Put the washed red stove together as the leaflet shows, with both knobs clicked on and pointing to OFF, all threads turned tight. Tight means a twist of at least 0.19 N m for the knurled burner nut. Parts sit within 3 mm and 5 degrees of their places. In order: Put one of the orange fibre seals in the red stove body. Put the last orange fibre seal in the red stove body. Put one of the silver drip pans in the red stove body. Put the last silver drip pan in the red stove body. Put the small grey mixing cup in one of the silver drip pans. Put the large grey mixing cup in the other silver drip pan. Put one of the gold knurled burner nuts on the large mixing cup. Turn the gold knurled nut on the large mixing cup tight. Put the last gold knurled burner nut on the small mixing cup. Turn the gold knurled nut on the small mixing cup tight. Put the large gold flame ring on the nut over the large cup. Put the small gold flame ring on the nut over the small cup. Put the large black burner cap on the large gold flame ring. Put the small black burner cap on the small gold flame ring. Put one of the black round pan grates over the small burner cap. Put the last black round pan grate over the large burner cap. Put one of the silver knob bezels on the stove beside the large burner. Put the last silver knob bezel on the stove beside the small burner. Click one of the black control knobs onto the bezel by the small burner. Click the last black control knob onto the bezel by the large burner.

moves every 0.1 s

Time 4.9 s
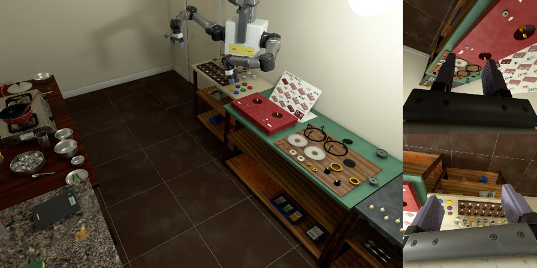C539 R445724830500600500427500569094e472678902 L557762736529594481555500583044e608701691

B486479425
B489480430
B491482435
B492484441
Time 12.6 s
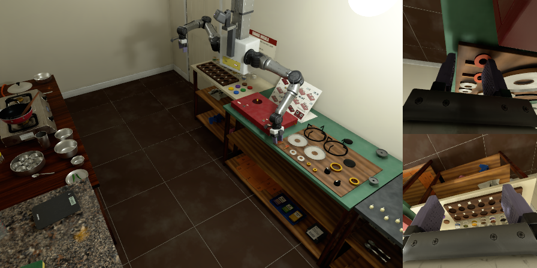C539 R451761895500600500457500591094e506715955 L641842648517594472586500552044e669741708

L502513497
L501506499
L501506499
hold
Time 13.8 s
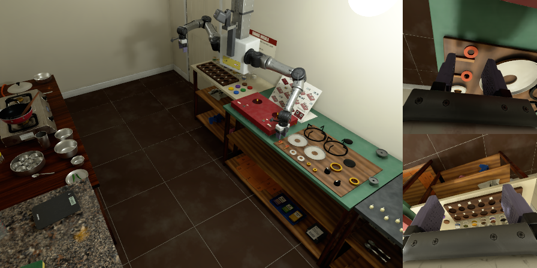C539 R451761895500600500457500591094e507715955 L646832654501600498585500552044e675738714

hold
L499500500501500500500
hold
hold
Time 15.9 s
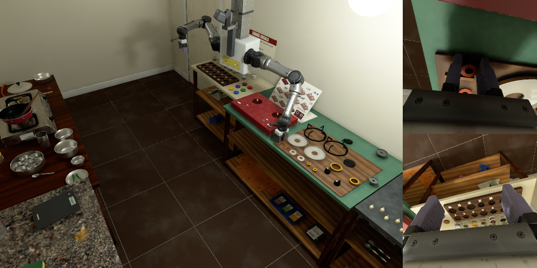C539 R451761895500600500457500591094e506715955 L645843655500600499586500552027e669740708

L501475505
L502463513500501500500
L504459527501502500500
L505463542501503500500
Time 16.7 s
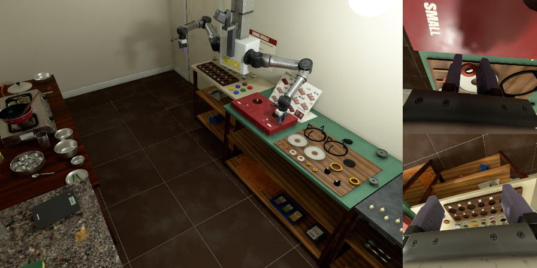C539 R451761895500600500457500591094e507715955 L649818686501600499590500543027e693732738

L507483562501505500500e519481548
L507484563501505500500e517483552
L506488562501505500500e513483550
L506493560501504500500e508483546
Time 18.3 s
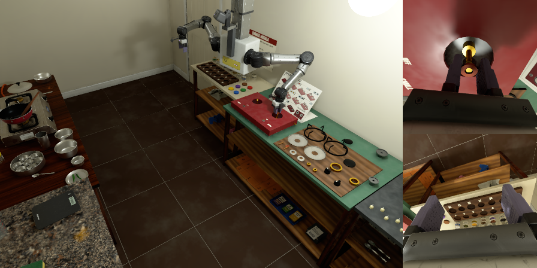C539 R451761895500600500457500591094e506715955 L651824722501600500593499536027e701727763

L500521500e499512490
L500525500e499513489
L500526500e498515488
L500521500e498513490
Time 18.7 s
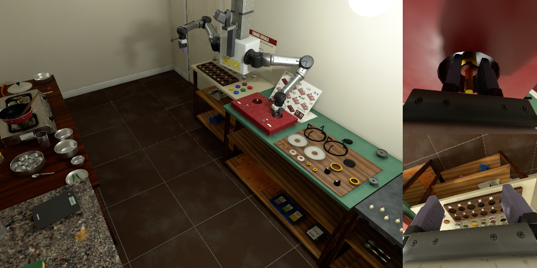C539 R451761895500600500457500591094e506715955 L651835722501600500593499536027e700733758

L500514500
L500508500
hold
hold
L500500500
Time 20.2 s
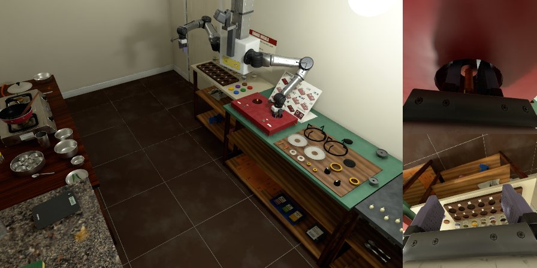C539 R451761895500600500457500591094e506715955 L651837722501600500593499536027e700735756

hold
hold
L500492500
L500483500
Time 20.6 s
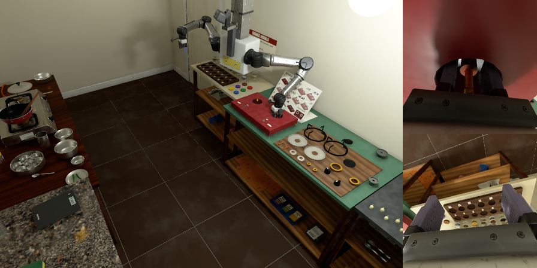C539 R451761895500600500457500591094e506715955 L651837722501600500593499536037e700734756

L500475500e503486513
L500472499e503485515
L500471492e502485511
L500472483499500499500
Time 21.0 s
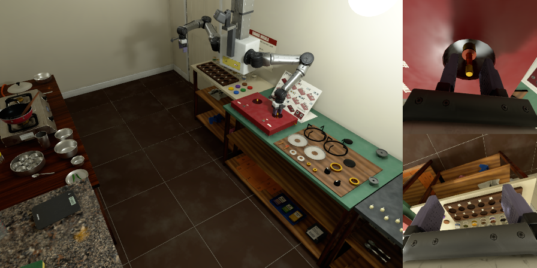C539 R451761895500600500457500591094e506715955 L651825721501600500593499536037e701728761

L500480463496498498500
L500491444493497496500e495508474
L501498432490495494500e491516464
L501500429488494493500e489515462
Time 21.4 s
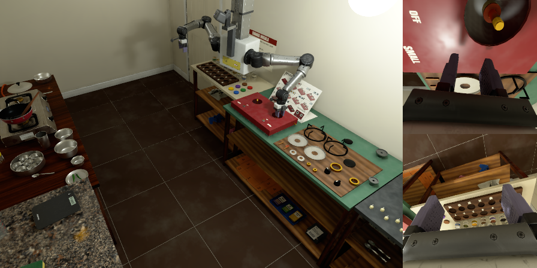C539 R451761895500600500457500591094e506715955 L652819700506599491592498540037e698729752

L501502429486494493500e485513459
L501502429485494493500e483513460
L501503429485494493500e480511458
L501505430486494493500e476512460
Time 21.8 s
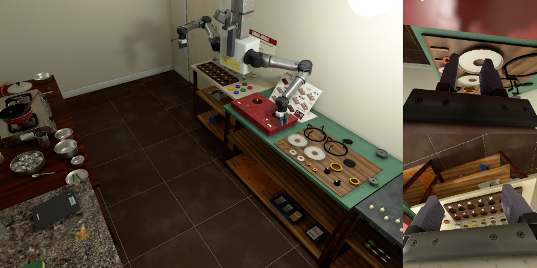C539 R451761895500600500457500590094e506715955 L653820671518595474587497549037e691735735

L501510432487495494500
L501517437488496495500
L501521454491497496500
L500523474494498497500
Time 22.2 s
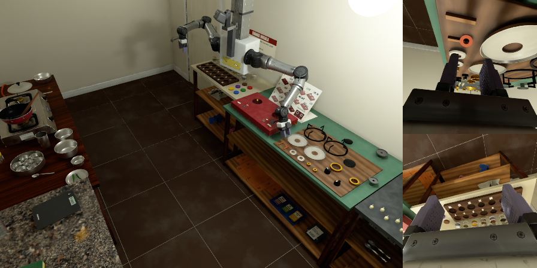C539 R451761895500600500457500591094e506715955 L653825647526589461584499554037e680738718

L501517490
hold
L501501500499500500500
hold
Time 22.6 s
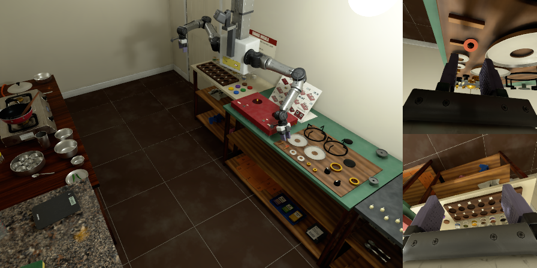C539 R451761895500600500457500590094e506715955 L653830643528587459583500555037e676739715

hold
L503509497500502500500
L507518492500504500500
L508524489
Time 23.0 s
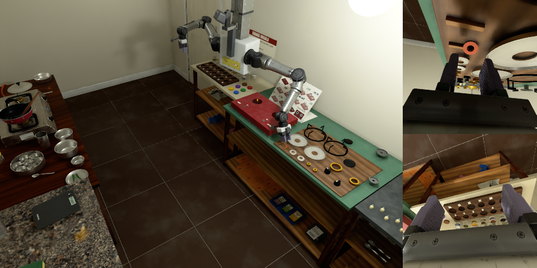C539 R451761895500600500457500591094e506715955 L654833642527586458584500554037e674739713

L507524488500502500500
L505519491
L504512494
L503506498
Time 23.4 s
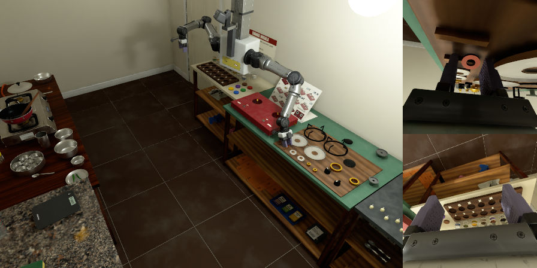C539 R451761895500600500457500591094e506715955 L657842638526586457586500552037e668742707

hold
hold
hold
hold
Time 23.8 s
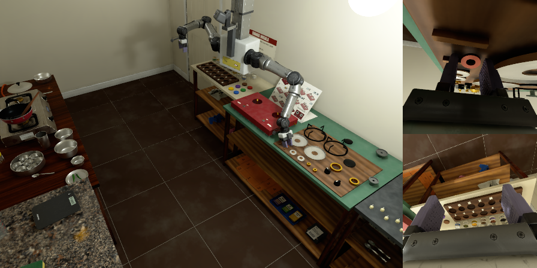C539 R451761895500600500457500591094e506715955 L657843638526586457586500552037e668742707

L498500501
L497500503
hold
hold
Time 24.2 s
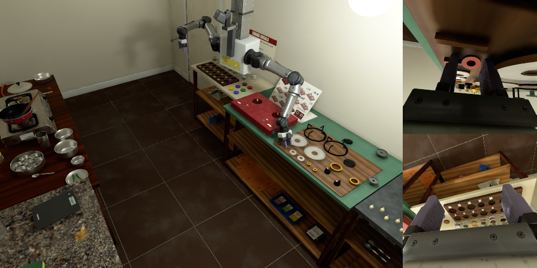C539 R451761895500600500457500591094e506715955 L656843638526586457586500552037e668742707

hold
L500499500500500500486
hold
L500500500
hold
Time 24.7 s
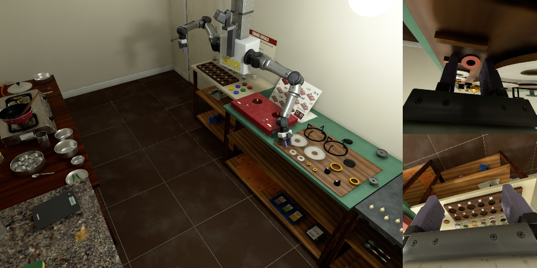C539 R451761895500600500457500591094e506715955 L656842638526586457586500552037e668742707

hold
hold
hold
hold
L500498500500500500494
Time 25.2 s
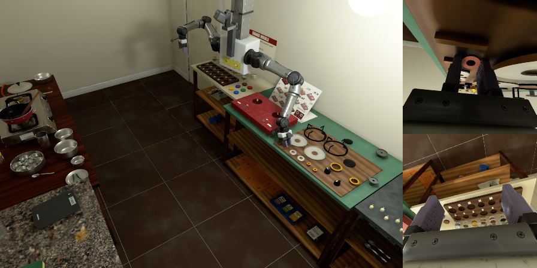C539 R451761895500600500457500591094e506715955 L656842638526586457586500552027e668742707

L500490501
L501481505501500500500
L503475521503500501500e526486521
L504472540506499503500
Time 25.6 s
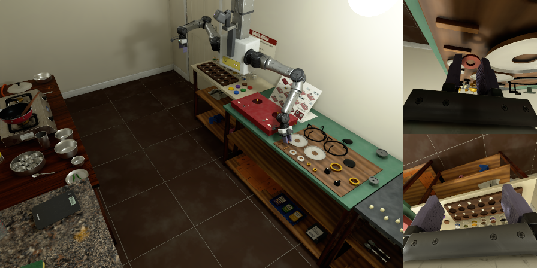C539 R451761895500600500457500591094e506715955 L657834644525588459586499552027e674739712

L505474556509499506500
L505478563512499508500
L505480566514499509500e532483547
L504480566515499509500e527483546
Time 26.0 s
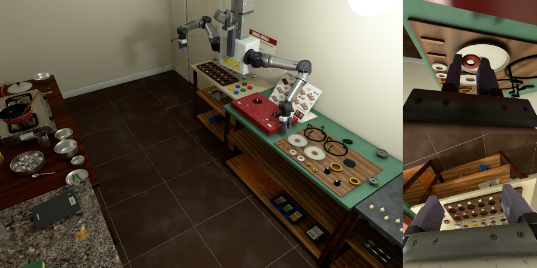C539 R451761895500600500457500591094e506715955 L659824670516596475585500553027e689731731

L504480567515499509500e523481546
L505480567515499509500e519479546
L505483566513499508500e516480547
L504486562512499507500e511481542
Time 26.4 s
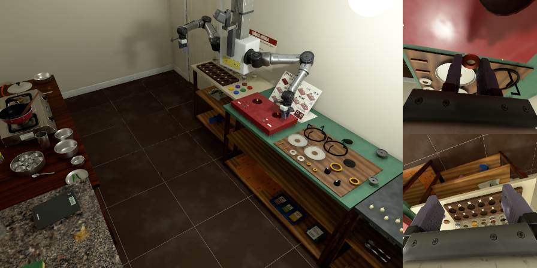C539 R451761895500600500457500591094e506715955 L660817694505599491584500554027e697723750

L503496548509499505500e507487530
L502506530506499503500
L501507514
hold
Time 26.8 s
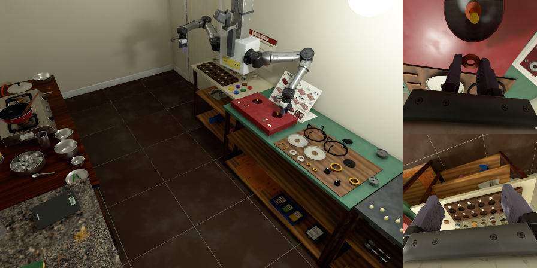C539 R451761895500600500457500591094e507715955 L661817708501600501584499555027e699719759

hold
L500501500
hold
B499494500
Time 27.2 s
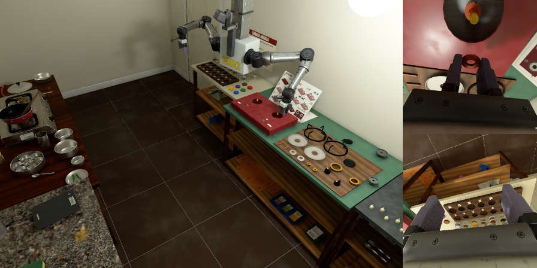C539 R451761895500600500457500591094e506715955 L661817708501600501584499555027e699719758

B497484500
B494471500
B492460499
B491450499
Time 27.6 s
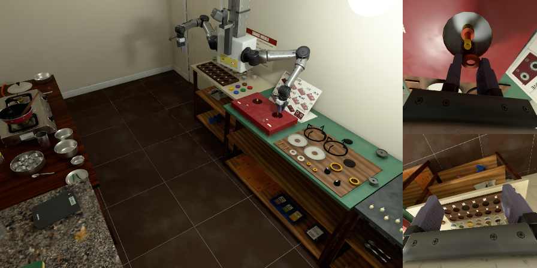C539 R445761907500600500458500591094e501715965 L654817720501600501584499555027e693719768

B490442499
B489437500
B488434499
L500500501 B488434499
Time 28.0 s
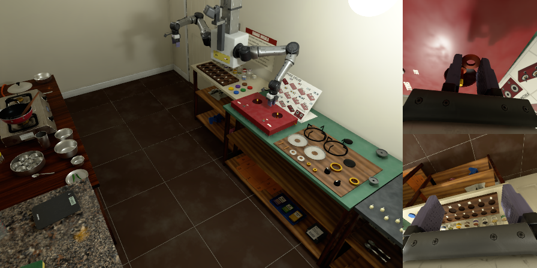C539 R430761930500600500458500591094e488715987 L639817743501600501584499554027e679719789

B489435499
B489439500
B490445499
B492453499
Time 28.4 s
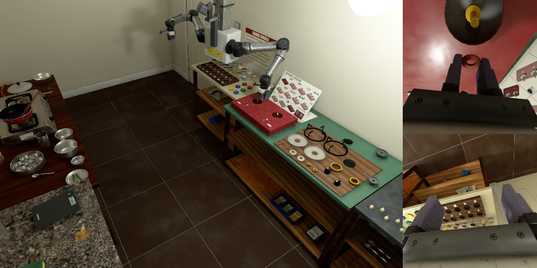C539 R417761952500600500458500591094e474715999 L626817764501600501584499554027e665719812

B494463500
B495474500
B497486500
hold
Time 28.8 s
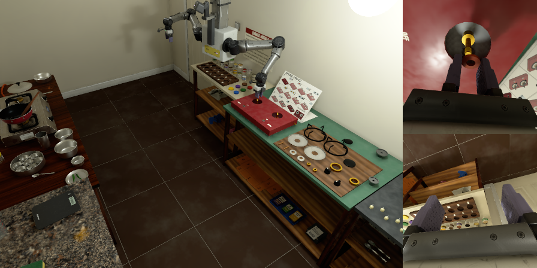C539 R412761961500600500458500591094e468715999 L621817773501600501584499554027e659719822

hold
hold
hold
hold
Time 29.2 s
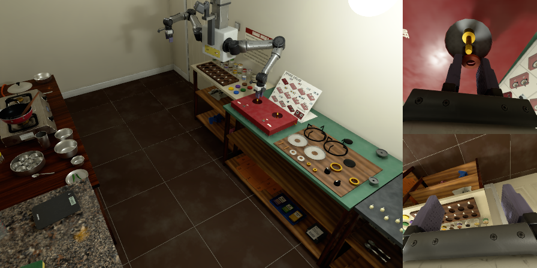C539 R412761960500600500458500591094e468715999 L621817772501600501584499554027e659719822

hold
hold
hold
hold
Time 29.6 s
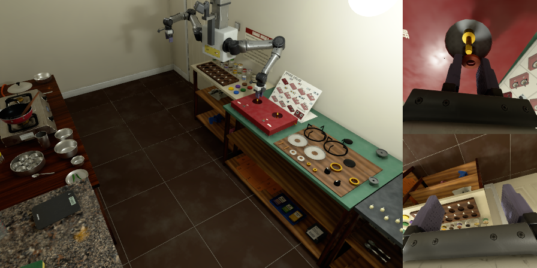C539 R412761960500600500458500591094e468715999 L621817772501600501584499554027e659719822

L499499499494500496500
L498498499488500493500
L497498500490500495500
L499499500
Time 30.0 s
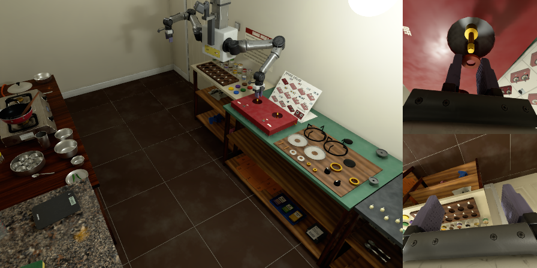C539 R412761960500600500458500591094e468715999 L620817772507599489584500554027e659719823

hold
hold
hold
hold
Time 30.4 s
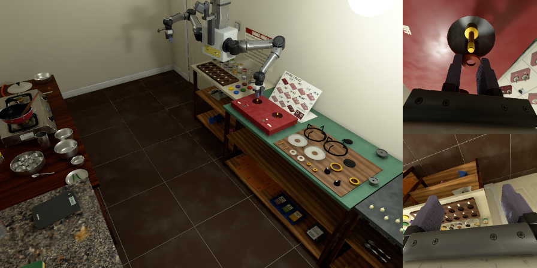C539 R412761960500600500458500591094e468715999 L620817771507599489584500554027e659719824

L500509500
L500517499499500500500e500512493
L499519499e500512492
L499517500e499512492
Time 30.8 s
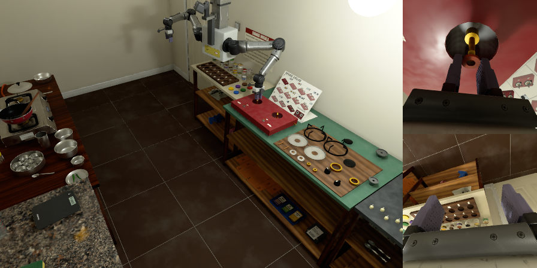C539 R412761960500600500458500591094e468715999 L620823771507599488584501554027e659722821

L500518500500500499500e499511491
L500522500e498512488
L499526500e498514487
L500527500e497515486
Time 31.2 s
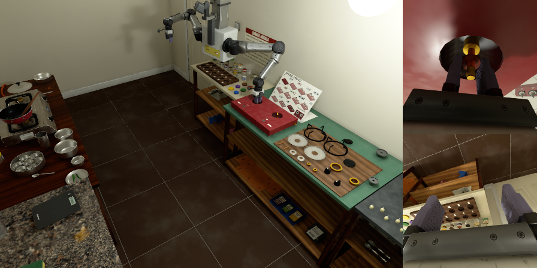C539 R412761960500600500458500591094e468715999 L620832771508599488584500554026e659727817

L500522500e498513490
L500515500
L500508501
hold
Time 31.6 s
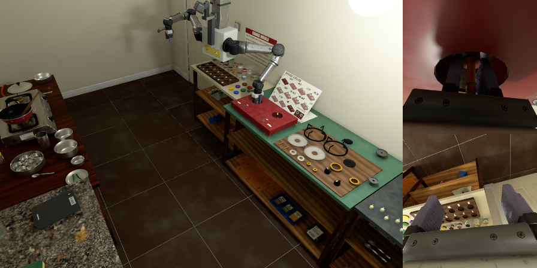C539 R412761960500600500458500591094e468715999 L620837771508599488584500554026e658731814

hold
hold
L500500501
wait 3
L500500500500500500510
hold
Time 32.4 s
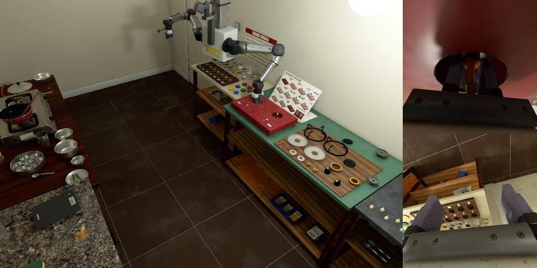C539 R412761960500600500458500591094e468715999 L620837771508599488584500554026e658731814

hold
hold
hold
hold
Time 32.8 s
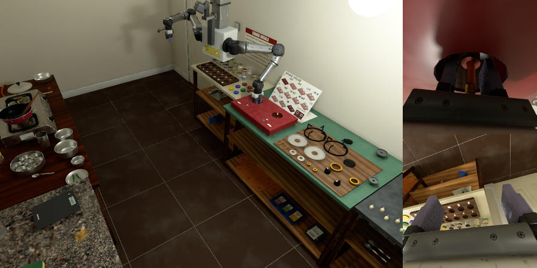C539 R412761960500600500458500591094e468715999 L620837771508599488584500554036e658731814

L500497500
L500488500
L500480500
L500474500e504486515
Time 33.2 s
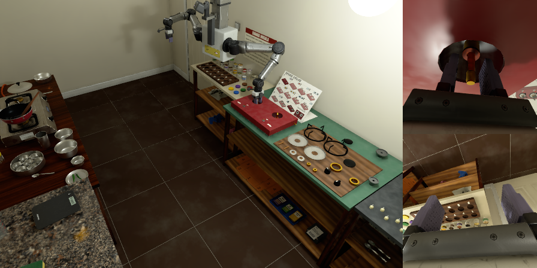C539 R412761960500600500458500591094e468715999 L620831771508599488584500554036e658728816

L500471497500499500500e503487515
L500470491500496500500e502487511
L501474480499487500500
L501482465497472500500
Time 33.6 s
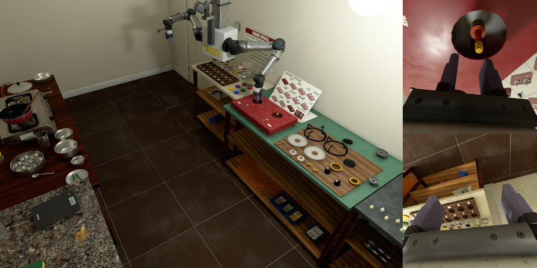C539 R412761960500600500458500591094e468715999 L621819766510599488576501565036e659723820

L501491456495459500500e496517480
L501496455494454500500e494523476
L501498460493453500500e492520475
L501499463492453500500e491517475
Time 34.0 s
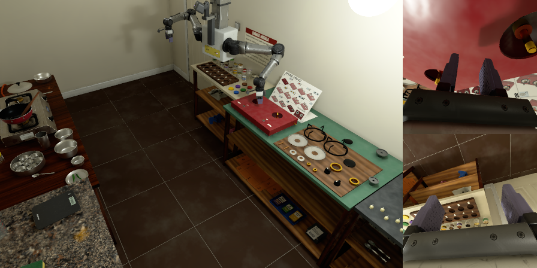C539 R412761960500600500458500591094e468715999 L621818748517598488520508598036e657731810

L502499464490453499500e490515475
L502499465489453499500e489512474
L501499465489454499500e486512474
L501498464488454500500e486512475
